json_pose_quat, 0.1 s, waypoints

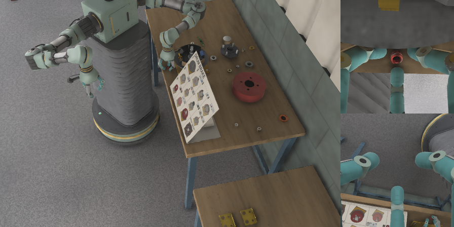R 379 -451 271, 0 0 -100, -64 77 0, 50, tips 0 -33 147, 29 16 147, -28 17 147. L 369 109 15, 0 0 -100, 100 -6 0, 30, tips 0 23 146, 20 -12 146, -20 -11 146. Base. Camera 1405 -999 1518, -41 45 -80, 74 67 0
{"right": {"position": [0.379, -0.451, 0.271], "rotation": [0.000, -0.342, 0.940, -0.001], "gripper": 0.050, "thumb": [0.000, -0.033, 0.147], "index": [0.029, 0.016, 0.147], "middle": [-0.028, 0.017, 0.147]}, "left": {"position": [0.369, 0.109, 0.015], "rotation": [0.001, 0.728, 0.685, -0.001], "gripper": 0.030, "thumb": [0.000, 0.023, 0.146], "index": [0.020, -0.012, 0.146], "middle": [-0.020, -0.011, 0.146]}, "base": [0.000, 0.000, 0.000]}

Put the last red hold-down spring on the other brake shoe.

{"right": {"position": [0.380, -0.450, 0.272], "rotation": [0.003, -0.339, 0.941, 0.001], "thumb": [0.000, -0.034, 0.147], "index": [0.028, 0.017, 0.147]}, "left": {"position": [0.369, 0.110, 0.016], "rotation": [-0.001, 0.728, 0.685, 0.002], "gripper": 0.023, "thumb": [0.000, 0.019, 0.146], "index": [0.017, -0.010, 0.146], "middle": [-0.017, -0.009, 0.146]}}
